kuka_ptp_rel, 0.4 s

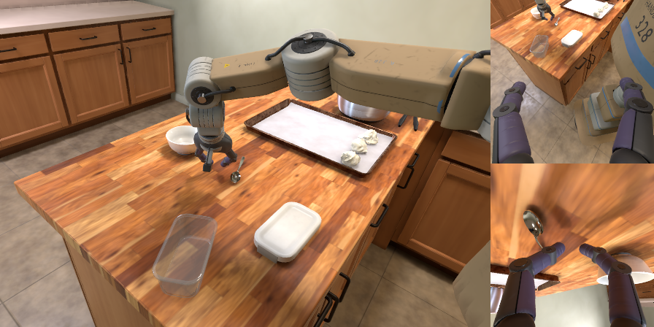R joints 85 54 -112 43 -73 -13 98, 357 -703 42, -13 -48 -87, 97 -26 0, 19, tips 0 -18 146, 0 17 146. L joints 138 47 -130 123 -6 38 -173, 302 72 344, -14 -82 -55, -99 15 3, 126, tips 0 75 146, 0 -74 147. Torso joints 604. Camera 406 3 526, -15 -81 -56, -99 13 7

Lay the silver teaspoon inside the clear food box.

R: PTP_REL {A1 0.53, A2 6.09, A3 1.57, A4 9.65, A5 -1.80, A6 -3.60, A7 4.44}
R: GRIP(19.4)
L: PTP_REL {A1 0.05, A2 0.01, A3 0.02, A4 0.10, A5 -0.01, A6 -0.07, A7 0.04}
